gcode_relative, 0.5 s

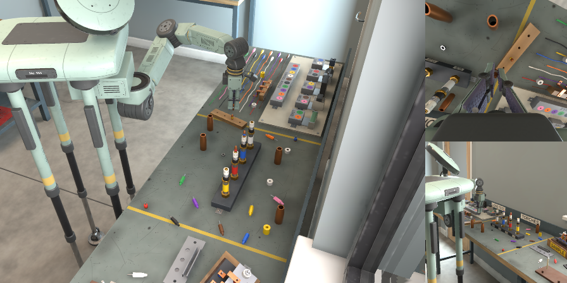R 609 41 978, -1 0 -100, 12 99 0, 6. Base. Camera 444 -1230 1854, 5 76 -64, 100 -6 0

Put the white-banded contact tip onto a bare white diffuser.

G91 G1 X22.8 Y-66.8 Z35.9 A-0.1 B-0.2 C45.7 S3.9
